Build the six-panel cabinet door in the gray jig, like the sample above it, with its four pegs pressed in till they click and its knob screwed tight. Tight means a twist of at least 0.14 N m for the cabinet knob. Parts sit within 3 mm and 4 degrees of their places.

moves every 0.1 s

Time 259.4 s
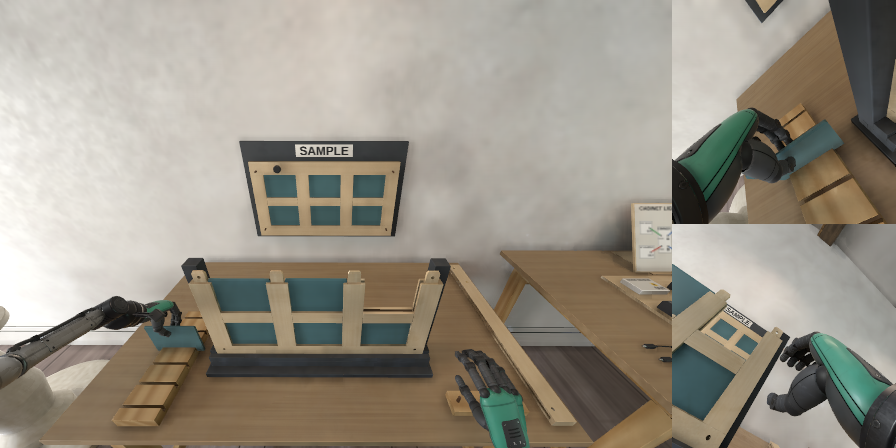C529 R570634321488526596491404525051t515513625i521580625m504580625r487580622l473582609e588603199 L372662366500600499495499400013t515467624i524440625m506439625r490460566l479461560e394576272 E500528

Lt500496500i500505500m500504500
Lt500496500i500505500m500504500
Lt500496500i500505500m500504500
Lt500496500i500506500m500504500
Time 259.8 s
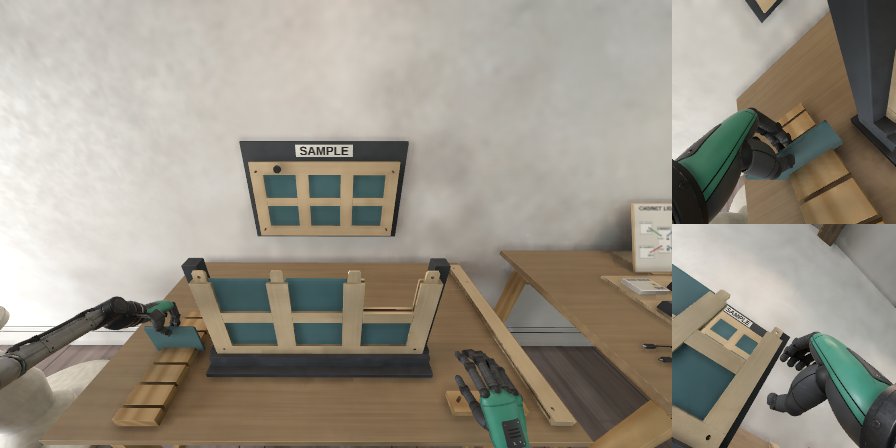C529 R570634321488526596491404525051t515513625i521580625m504580625r487580622l473582609e588603199 L372662366500600499496499400005t515464625i525445626m506444625r490460566l479461560e394576272 E500528

Lt500501500i499501500m500504501
Li499500499m500504500
Lt500497499i499503499m501500500
Lt500491498i499506499m500501499r500500499l500500499
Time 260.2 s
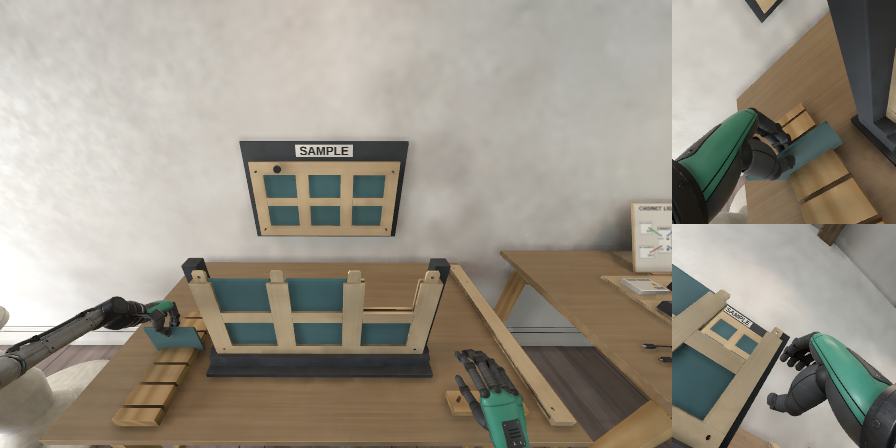C529 R570634321488526596491404525051t515513625i521580625m504580625r487580622l473582609e588603199 L372662366500600499496499400004t515465625i524446626m506446626r490460566l479461560e394576272 E500528

Lt501487497i499508498m500502498r500500497l500500497
Lt501489497m500503498l501500497
Li498508497m500503498r500500497
Lr500500497l501499497
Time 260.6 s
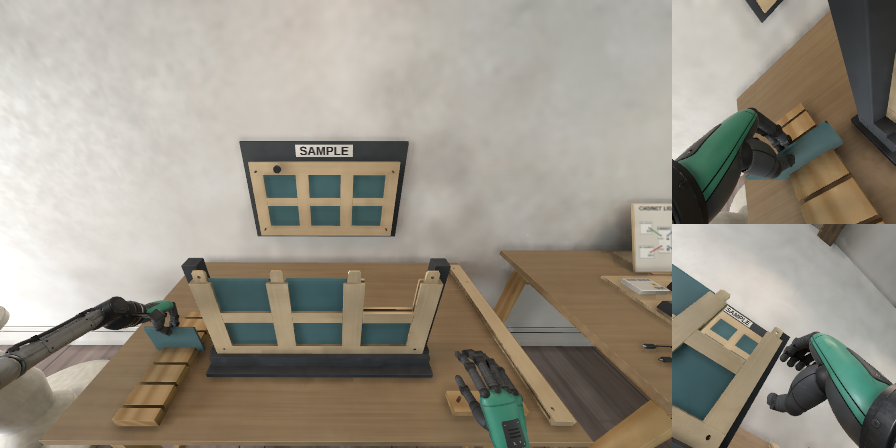C529 R570634321488526596491404525051t515513625i521580625m504580625r487580622l473582609e588603199 L372662366500600499496499400002t515464625i525447626m507446625r490460563l479461557e394576272 E500528

Lr500500497
hold
L500499500r500500497l500500498
L500492500
L500484500
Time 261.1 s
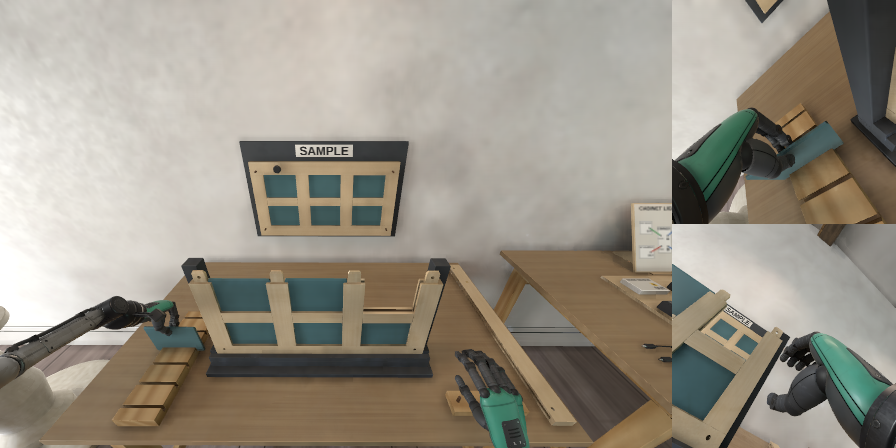C529 R570634321488526596491404525051t515513625i521580625m504580625r487580622l473582609e588603198 L372661366500600499496499400002t515464625i524447626m507446625r491460559l479460553e393576271 E500528

L500476499m499502499r499499498l500499498
L502469496e480478486
L506465486500500499500e474472476
L510463476500500498500t502490497r500499499l500499499
